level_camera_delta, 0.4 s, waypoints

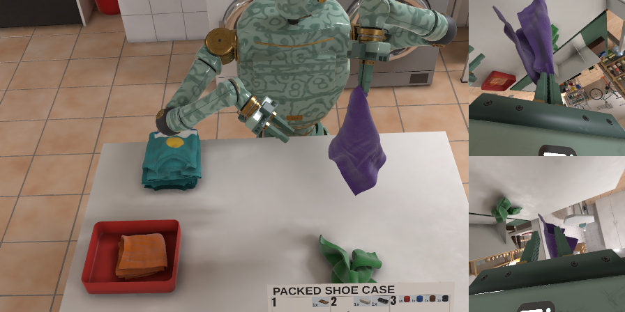R 64 1235 1317, 76 53 -38, 44 0 90, 29. L 263 1020 1251, -16 81 -57, 55 -41 -73, 3. Base. Camera 1455, -5 71 71, 100 8 0

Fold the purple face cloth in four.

R520480490500500500503 L499501501500473500497 B500501500
